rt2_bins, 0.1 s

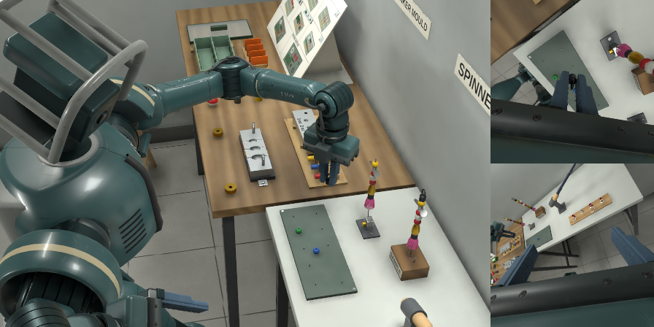R 276 -361 383, 68 35 -65, 9 -91 -40, 110. L 492 250 142, 1 0 -100, 83 -56 0, 12. Base. Camera 366 -790 1044, -4 77 -64, 100 3 -3

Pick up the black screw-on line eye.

0 128 128 128 128 128 128 0 132 127 134 128 128 142 255 128 128 128
